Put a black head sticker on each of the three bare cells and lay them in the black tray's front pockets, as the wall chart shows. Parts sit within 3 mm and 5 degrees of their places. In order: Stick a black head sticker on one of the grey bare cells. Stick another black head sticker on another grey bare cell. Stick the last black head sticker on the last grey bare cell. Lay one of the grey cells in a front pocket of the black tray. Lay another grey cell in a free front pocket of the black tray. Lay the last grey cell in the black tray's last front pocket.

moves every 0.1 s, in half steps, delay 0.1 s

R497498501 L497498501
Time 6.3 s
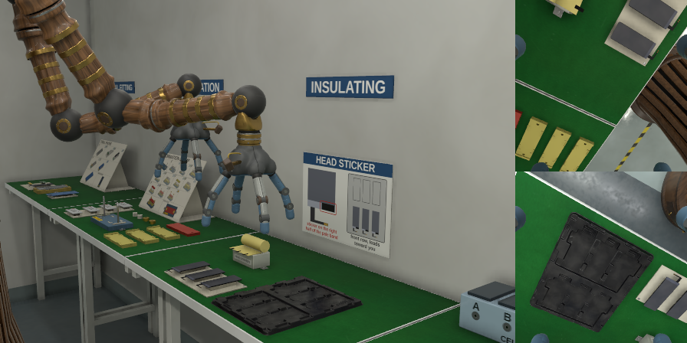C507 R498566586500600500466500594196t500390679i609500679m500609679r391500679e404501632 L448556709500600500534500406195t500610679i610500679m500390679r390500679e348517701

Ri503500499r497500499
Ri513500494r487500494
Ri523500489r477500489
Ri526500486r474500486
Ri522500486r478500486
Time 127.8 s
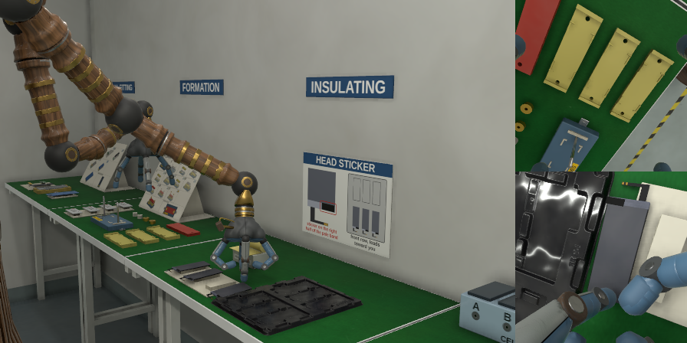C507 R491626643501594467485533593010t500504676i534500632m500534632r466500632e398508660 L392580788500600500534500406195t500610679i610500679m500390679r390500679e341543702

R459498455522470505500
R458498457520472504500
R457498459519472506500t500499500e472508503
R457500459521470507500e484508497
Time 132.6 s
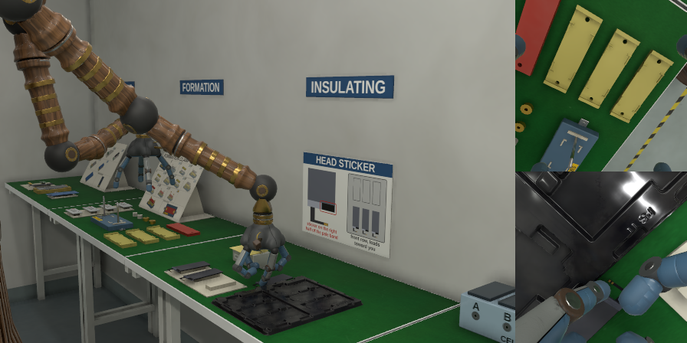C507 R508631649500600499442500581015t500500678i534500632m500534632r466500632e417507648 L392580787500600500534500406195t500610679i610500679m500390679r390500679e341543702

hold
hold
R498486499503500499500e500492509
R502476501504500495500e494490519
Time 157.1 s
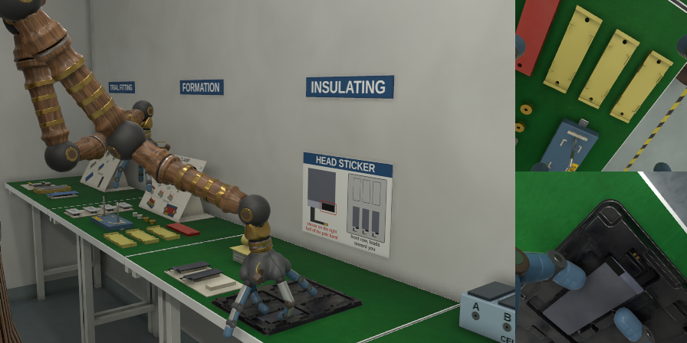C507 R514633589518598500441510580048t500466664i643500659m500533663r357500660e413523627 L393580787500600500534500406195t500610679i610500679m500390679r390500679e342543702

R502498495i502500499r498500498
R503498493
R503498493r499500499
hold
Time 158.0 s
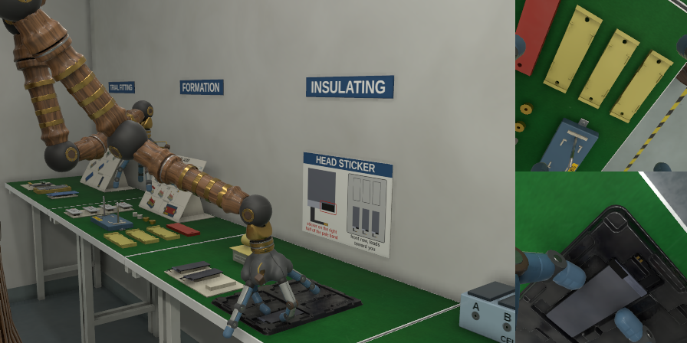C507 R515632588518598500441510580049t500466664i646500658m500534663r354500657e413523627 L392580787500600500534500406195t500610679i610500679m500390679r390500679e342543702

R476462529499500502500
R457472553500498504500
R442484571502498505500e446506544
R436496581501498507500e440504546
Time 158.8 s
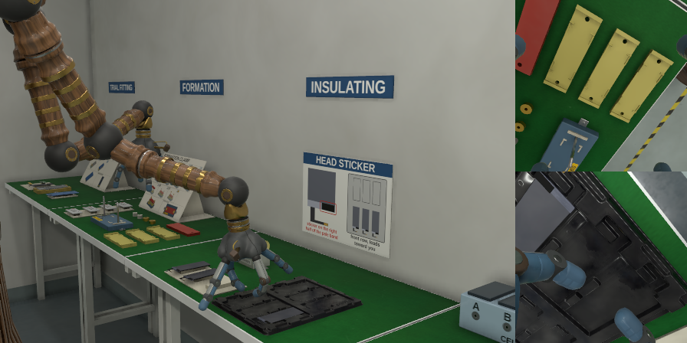C507 R494625614514599501439507579049t500466664i646500658m500534663r354500657e388525645 L392580787500600500534500406195t500610679i610500679m500390679r390500679e342543702

R432502584501498507500e444490537
R432502584501498507500e447488536
R431500586501498507500e448486534
R432500584501498507500e450484533
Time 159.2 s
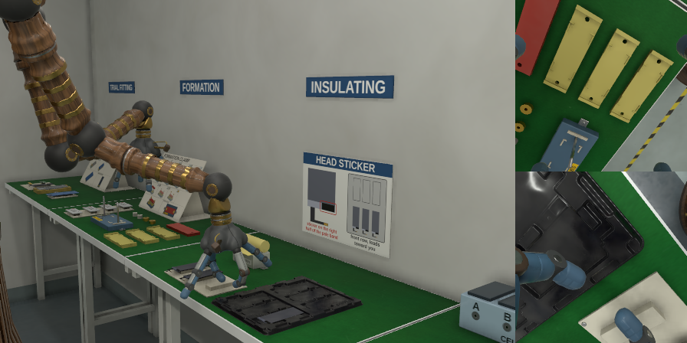C507 R480625632510599502438505578049t500466664i646500658m500534663r354500657e374523652 L392580787500600500534500406195t500610679i610500679m500390679r390500679e342543702

R433502582501498507500e453482532
R435500583502498505500e454480530
R436500581502498505500e457480529
R438500575502498505500e463480525
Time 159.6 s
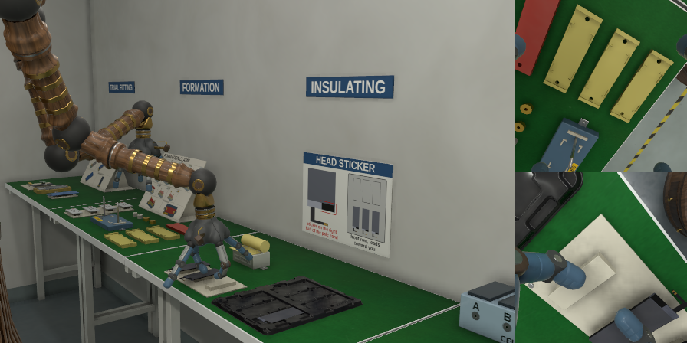C507 R465625651507600503437502578049t500466664i646500658m500534663r354500657e362518659 L392580788500600500534500406195t500610679i610500679m500390679r390500679e342543702

R453506556500498504500e476486515
R472510534e490494507
R488508512
hold
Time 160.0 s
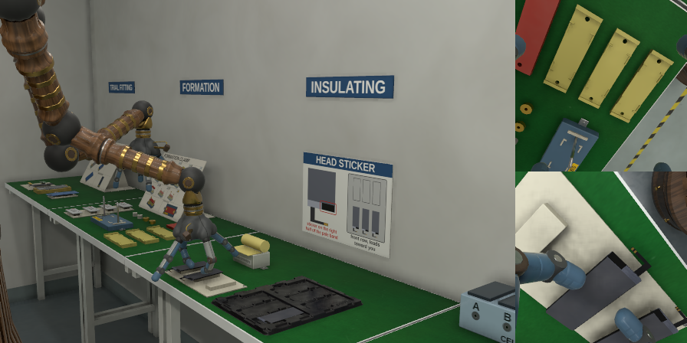C507 R457627662505600503436501577049t500466664i646500658m500534663r354500657e357517661 L392580788500600500534500406195t500610679i610500679m500390679r390500679e342543702

hold
hold
R497508497
R497518497
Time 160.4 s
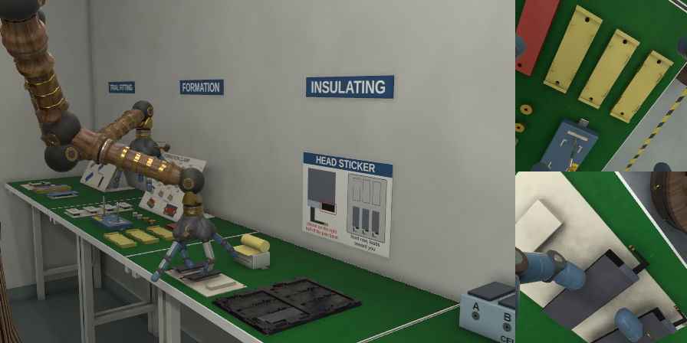C507 R457627662504600503436500577049t500466664i646500658m500534663r354500657e357517661 L392580787500600500534500406195t500610679i610500679m500390679r390500679e342543702

R500520496
R500514496
R499508497
hold
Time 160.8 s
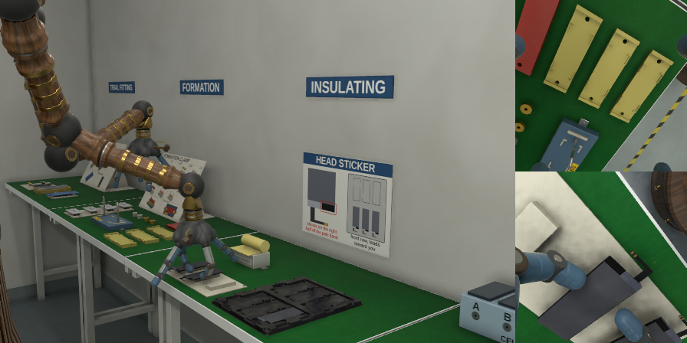C507 R457631662504600503436500577049t500466664i646500658m500534663r354500657e358518659 L392580787500600500534500406195t500610679i610500679m500390679r390500679e342543702

hold
Rt500503499m500497500
Rt500508499m500491500
Rt500511499m500488499
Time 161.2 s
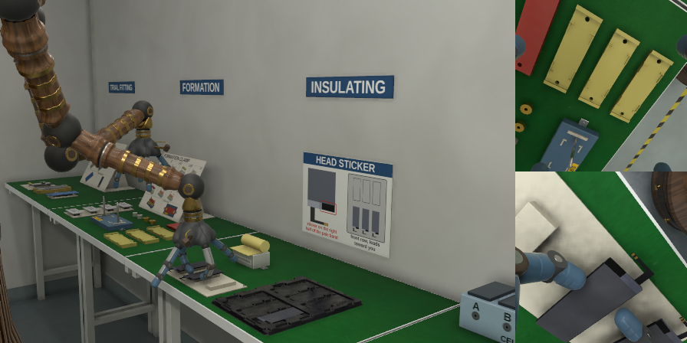C507 R457631662504600503436500577044t500469663i646500658m500532664r354500657e358518659 L392580788500600500534500406195t500610679i610500679m500390679r390500679e342543702

Rm500498499
Rt500499498i499500501m500495496r502500502
Ri497500503m500493494r504500504
Ri496500504r506500505
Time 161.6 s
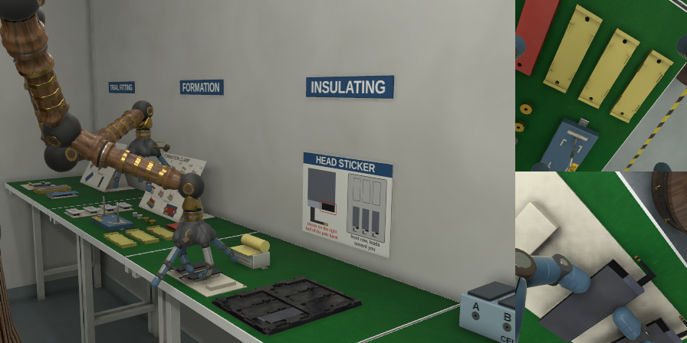C507 R457631662504600503436500577041t500469663i645500659m500530663r355500659e358518659 L392580787500600500534500406195t500610679i610500679m500390679r390500679e342543702

Rt500504497i495500504m500491497r508500506
Rt500506497i496500504r507500505
Rt500507497i497500503r507500505
Ri498500501m499491496r506500504
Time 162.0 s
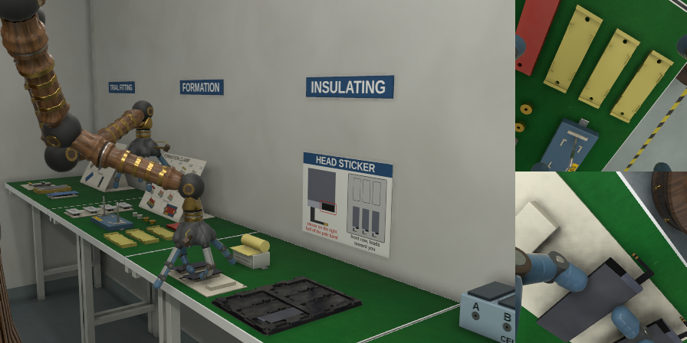C507 R457631662504600503436500577041t500468663i639500664m500529663r364500665e358518659 L392580787500600500534500406195t500610679i610500679m500390679r390500679e342543702

Rt500507496i497500502m499490495r506500504
R499498497t500508495i497500502m499489494r507500504
R499496497m499488494r506500504
R498492499t500509495i501500499m499487493r506500504
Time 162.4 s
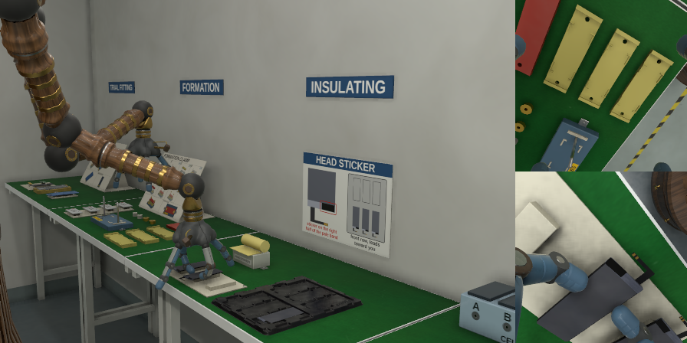C507 R457631662504600503436500577041t500469663i631500670m500529664r372500670e358518659 L392580788500600500534500406195t500610679i610500679m500390679r390500679e342543702

R498486499i501500499m499486492r505500503
R499482497t500510495i501500499m499485491r507500504
R499484497t500510494i502500499m499484490r507500504
R499490497i502500498r507500503
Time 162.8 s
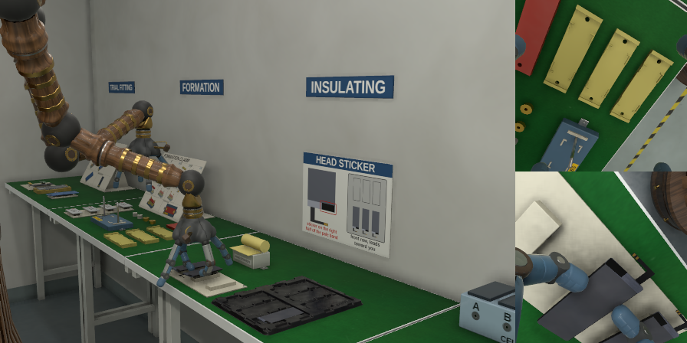C507 R457628662504600503436500577041t500469663i627500672m500529664r379500674e357518660 L392580787500600500534500406195t500610679i610500679m500390679r390500679e342543702

Re508494508
hold
Rr501500501
hold
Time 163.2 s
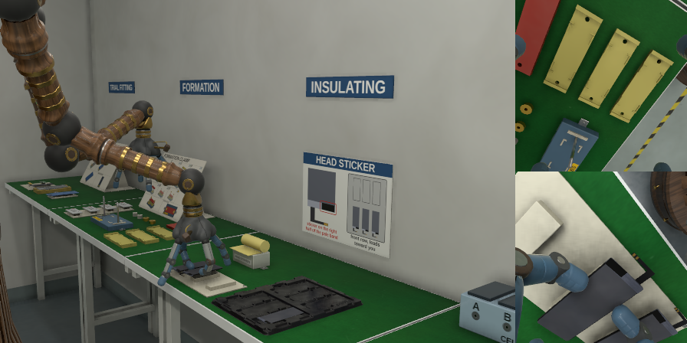C507 R457628662504600503436500577041t500469663i624500674m500529664r383500676e357517661 L392580788500600500534500406195t500610679i610500679m500390679r390500679e342543702

hold
R499480497
R503464493
R518464473503502499500
R535474450
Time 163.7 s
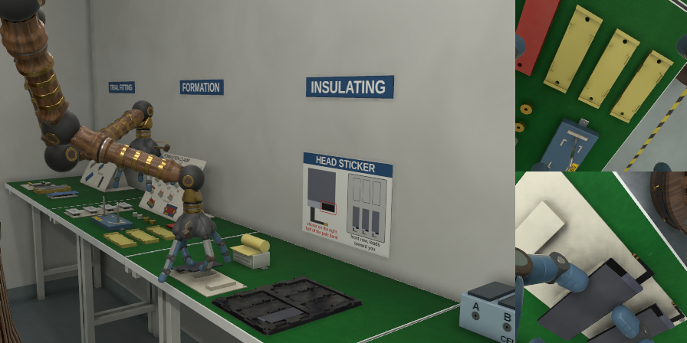C507 R458623661505600504436500577041t500469663i624500674m500529664r384500677e357516662 L392580788500600500534500406195t500610679i610500679m500390679r390500679e342543702

R550486432503502499500e547510488
R557496425503502497500e556512481
R559500421e559516476
R557500420502502496500e560518472
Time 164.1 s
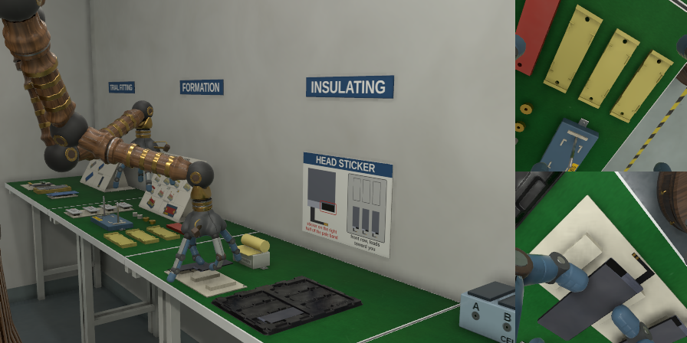C507 R469621647506600505437499578041t500469663i623500674m500529664r384500677e368519658 L393580787500600500534500406195t500610679i610500679m500390679r390500679e342543702

R558498423e559516470
R558498423502502496500e563512467
R558500423502504496500e564510465
R557500420502502496500e564510465
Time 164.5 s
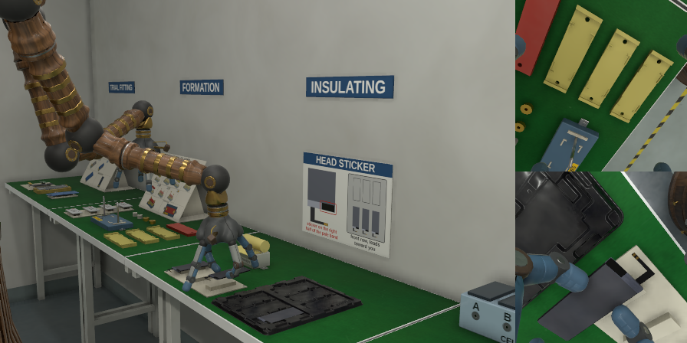C507 R482621630507600506438500579041t500469663i623500674m500529664r384500677e382522651 L392580788500600500534500406195t500610679i610500679m500390679r390500679e342543702

R559498421502502495500e566506464
R558500423e567502462
R556500422502502495500e568500460
R553502425e566498459
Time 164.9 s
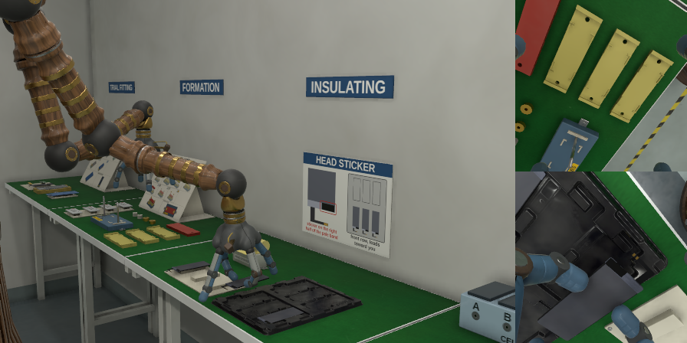C507 R495621614509599507439500580041t500469663i623500674m500529664r384500677e397523642 L392580787500600500534500406195t500610679i610500679m500390679r390500679e342543702

R543512443502502496500e556498463
R528526462502502496500e541500468
R513534482
R502532495
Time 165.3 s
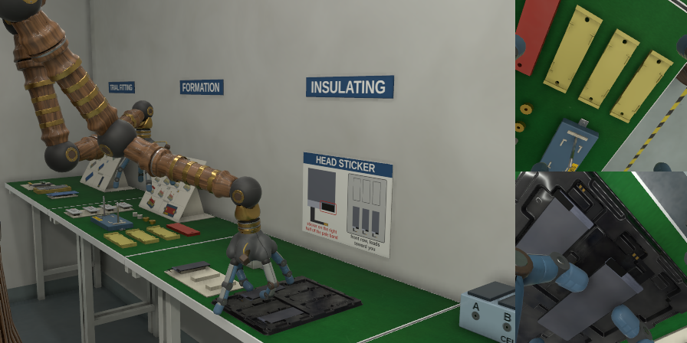C507 R504625602510599509440499580041t500469663i623500674m500529664r384500677e406523635 L392580787500600500534500406195t500610679i610500679m500390679r390500679e342543702

R499518502
hold
hold
hold
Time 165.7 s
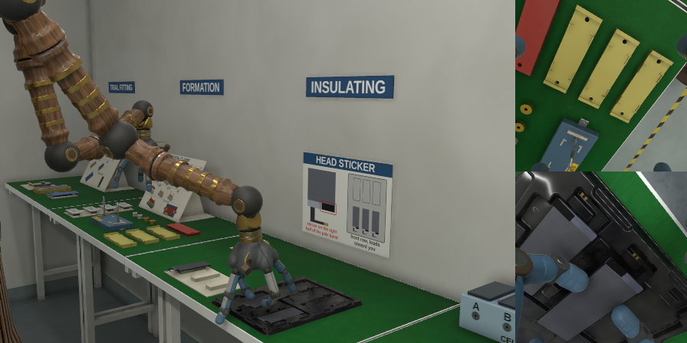C507 R504629602511599508440500580041t500469663i623500674m500529664r384500677e406523634 L392580787500600500534500406195t500610679i610500679m500390679r390500679e342543702

R496508498
R496518498
R498518499
R498512499
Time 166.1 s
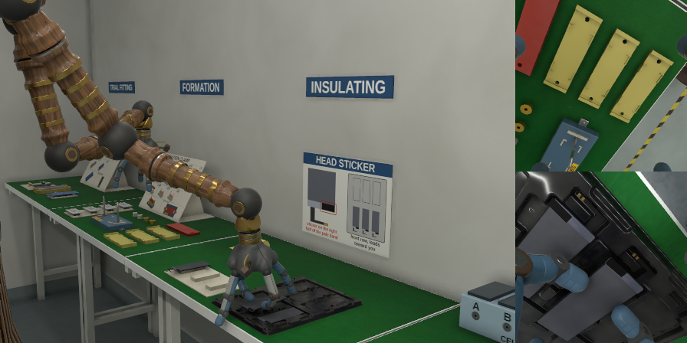C507 R504631602511599508440500580041t500469663i623500674m500529664r384500677e406524633 L392580787500600500534500406195t500610679i610500679m500390679r390500679e342543702

R498510499
R498508499
R498504499
Rt500507496i505500497m498488493r501500500
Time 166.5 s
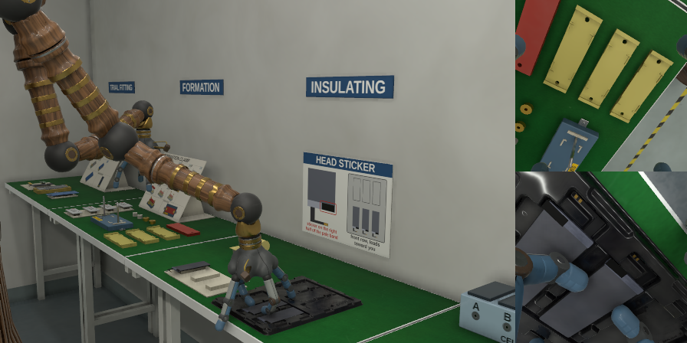C507 R504633603511599508440500580041t500469664i623500674m500529664r384500677e406524632 L392580787500600500534500406195t500610679i610500679m500390679r390500679e342543702

Rt500502499i502500499m499496498r501500500
Rt500499500i501500500m500501500r499500500
Ri499500501r499500500
Rt500498500m500503500
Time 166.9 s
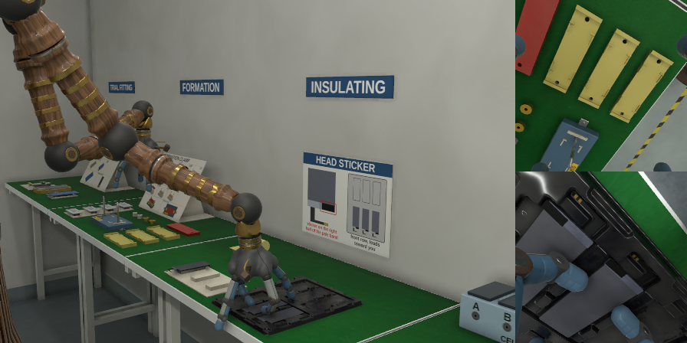C507 R504634603511599508440500580041t500468663i624500674m500529663r384500677e406524632 L392580787500600500534500406195t500610679i610500679m500390679r390500679e342543702

Rt500497500m500504500
Rt500495501i504500498m500507501r495500497
Rt500495502m500507502
Rt500495502m500507502
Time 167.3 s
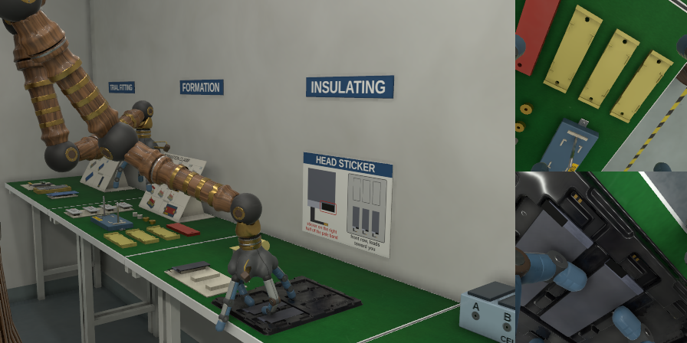C507 R504634603511599508440500580047t500466663i624500674m500532663r382500676e406524632 L392580787500600500534500406195t500610679i610500679m500390679r390500679e342543702

Rt500496502m500506502r498500499
Ri501500500m500505503
Ri499500501
Ri500500501
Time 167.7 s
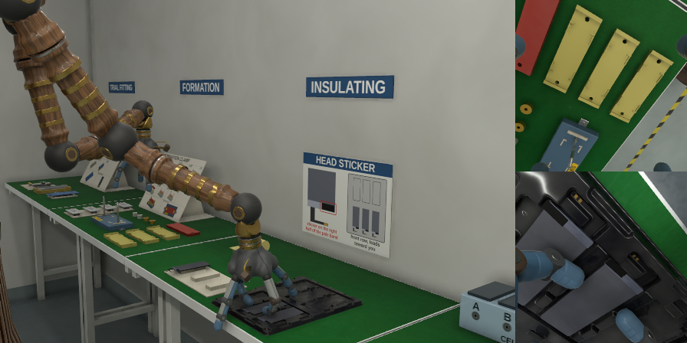C507 R504633603511599508440500580053t500464663i628500671m500536663r378500674e406524632 L392580787500600500534500406195t500610679i610500679m500390679r390500679e342543702

R498500499t500498501
R496492498502500501500e511492505
R492482499503500503500t500499501
R476482496504502506500t500502500i506500496m500499500r494500497
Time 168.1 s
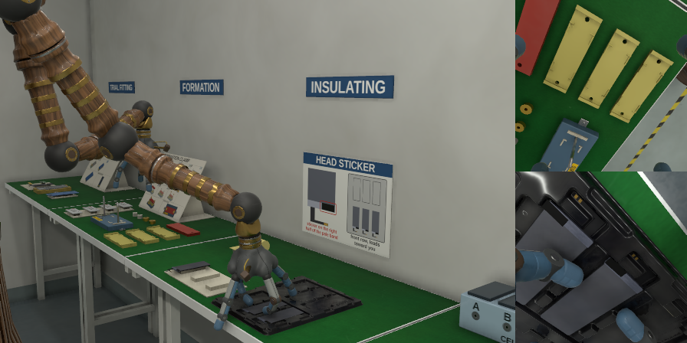C507 R504632603511599509440499580057t500462664i626500673m500538666r378500674e407523633 L392580787500600500534500406195t500610679i610500679m500390679r390500679e342543702

R461488494506502507500t500503499i508500495m500497498r486500492
R461496494507500505500t500503499i514500490m500496498r484500490
R472502494505500504500i509500493r484500489e488512488
R486508496t500501500i507500494r489500491e493512482
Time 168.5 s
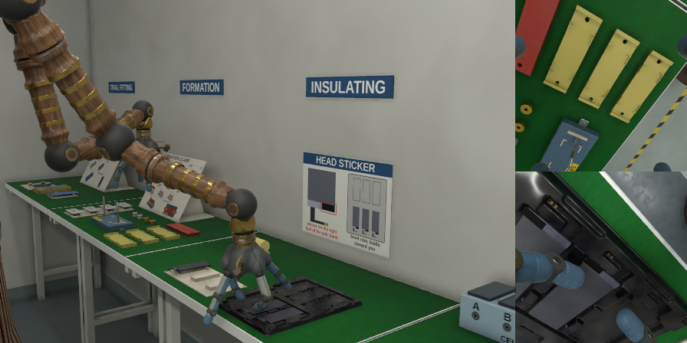C507 R497630602507599513441494581051t500465664i635500667m500536664r365500666e402526633 L392580787500600500534500406195t500610679i610500679m500390679r390500679e342543702

R495512498i507500494r492500494e497510481
R498512499i508500493e502506486
R498506499t500500501r496500496
R498504499t500499501r498500498
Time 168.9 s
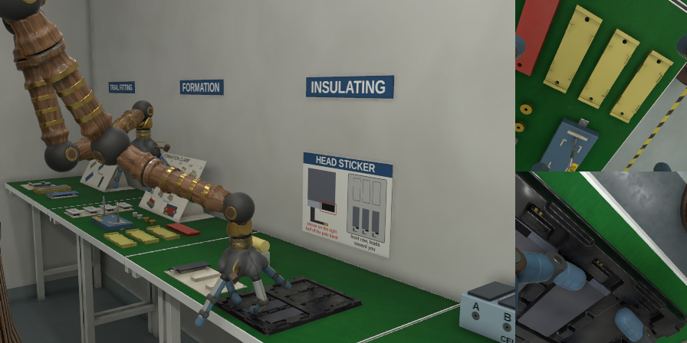C507 R496633602506599513441493581049t500467662i643500660m500535664r356500659e401527631 L392580787500600500534500406195t500610679i610500679m500390679r390500679e342543702

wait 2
Rt500498502
hold
Rt500498503
R496500500
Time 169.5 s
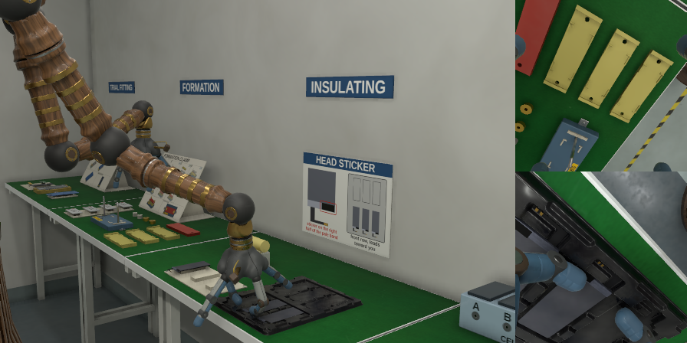C507 R496633601506599513441493581049t500467662i645500658m500535664r354500658e401527630 L392580787500600500534500406195t500610679i610500679m500390679r390500679e342543702

R496484500
R495468502499500502500t500498503
R490458513t500499500
R479458532t500501499e475494533
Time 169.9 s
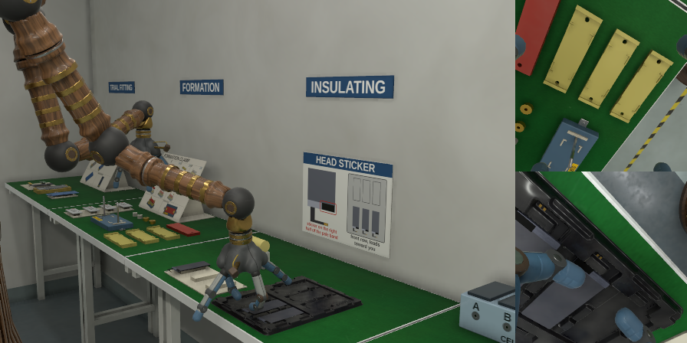C507 R495627603506599512441493581051t500465665i645500658m500535664r354500658e398527633 L393580787500600500534500406195t500610679i610500679m500390679r390500679e342543702

R462474555497500501500t500501498e455496541
R451492577497502501500e442498542
R444500587497502501500e438496540
R444500587497500501500e439492539
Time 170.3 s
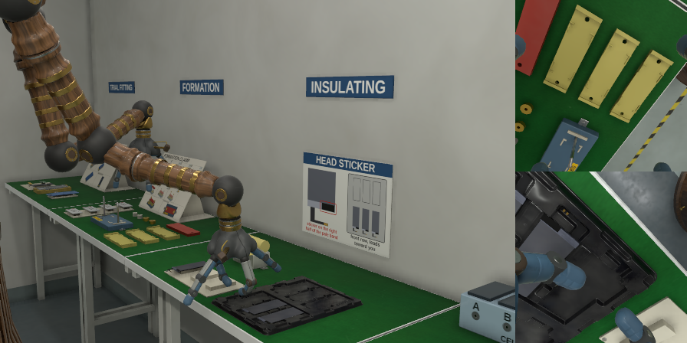C507 R485624618506599510442495582050t500466663i645500658m500535664r354500658e385527642 L392580787500600500534500406195t500610679i610500679m500390679r390500679e342543702

R445502585497500503500e444490538
R444502582e446488537
R446502583e447486536
R445502585497500501500e450482535
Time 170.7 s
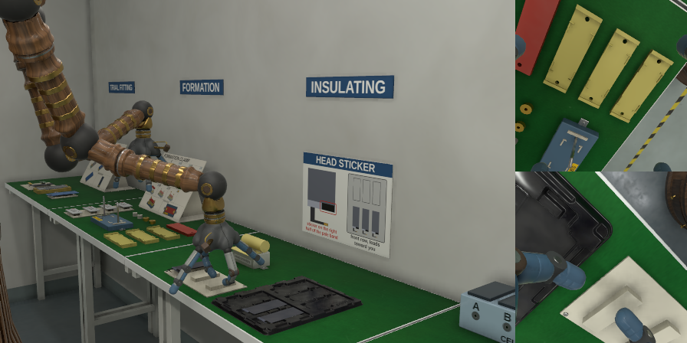C507 R473624637506599509443496582050t500466663i645500658m500535664r354500658e371525650 L392580787500600500534500406195t500610679i610500679m500390679r390500679e342543702

R444500582497500503500e452480534
R445500585497500503500e456480531
R446502583e457480529
R446500583497500501500e457478527
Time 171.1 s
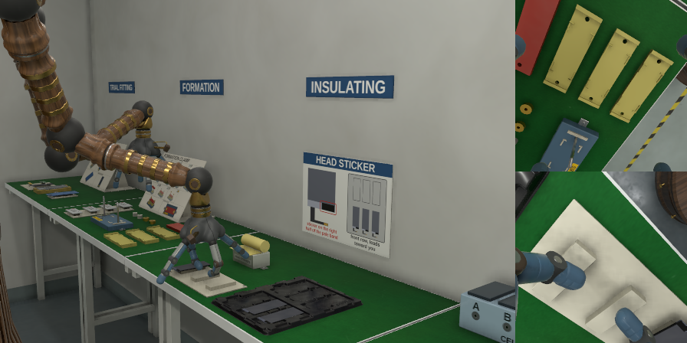C507 R461625655505600506443498582050t500466663i645500658m500535664r354500658e359520657 L392580788500600500534500406195t500610679i610500679m500390679r390500679e342543702

R446500583497502501500e460476526
R446500583497502501500e463476523
R445502579e469478521
R451502570497500501500e474480519
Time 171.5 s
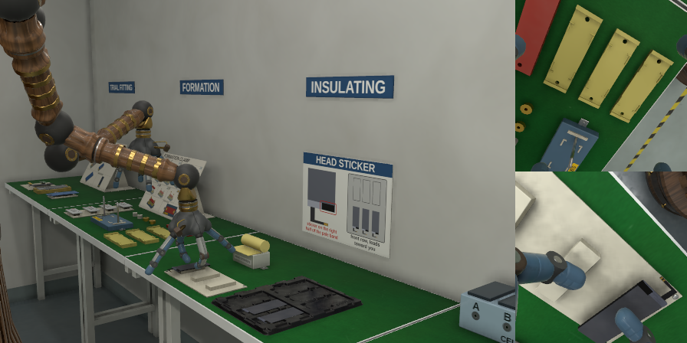C507 R450625673505600504444499583050t500466663i645500658m500535664r354500658e350515662 L392580788500600500534500406195t500610679i610500679m500390679r390500679e342543702

R464506552
R480510530
R491508509
R497502501
